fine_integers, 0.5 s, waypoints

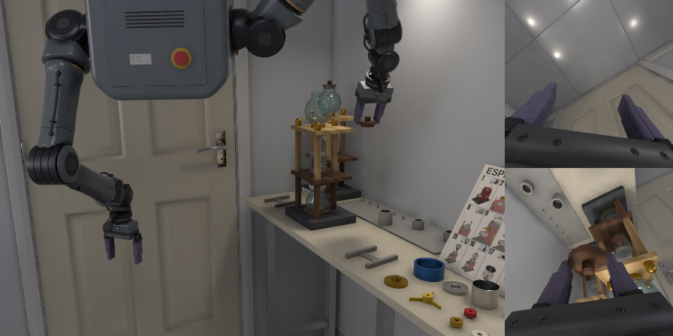R 251 -553 1174, 49 9 -87, -18 98 0, 52. L 200 215 746, 0 0 -100, 34 94 0, 94. Base. Camera -1199 -258 1357, 97 4 -22, 3 -100 -2
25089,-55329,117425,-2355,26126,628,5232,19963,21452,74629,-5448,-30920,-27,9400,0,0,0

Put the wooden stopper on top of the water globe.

33610,-48317,127486,-9041,24786,2478,4231,19973,21475,74637,-5447,-30920,-27,9400,2,-3,-5
